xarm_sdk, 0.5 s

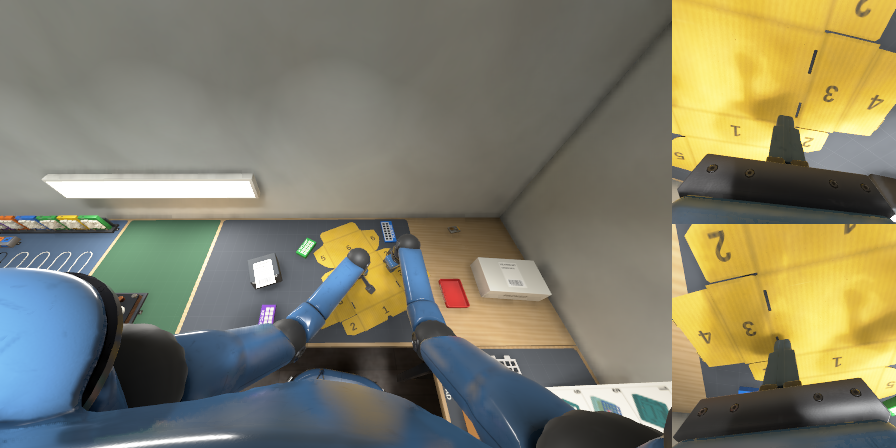R 585 -146 62, 11 7 -99, -56 83 0, 0. L 501 15 62, 10 7 -99, -57 82 0, 0. Base. Camera 104 12 925, 62 10 -78, 16 -99 0
right.set_servo_cartesian([584.7, -146.4, 62.3, -179.9, 7.3, -145.7])
right.set_gripper_position(0)
left.set_servo_cartesian([500.9, 15.4, 62.0, 179.8, 7.3, -145.4])
left.set_gripper_position(0)
base.move(0.0, 0.0, 0.0)

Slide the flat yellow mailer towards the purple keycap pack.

right.set_servo_cartesian([585.3, -148.6, 17.1, -179.9, 7.3, -145.2])
left.set_servo_cartesian([500.1, 13.9, 15.9, 179.8, 7.3, -145.5])
left.set_gripper_position(4)
base.move(-0.1, 0.0, 0.0)
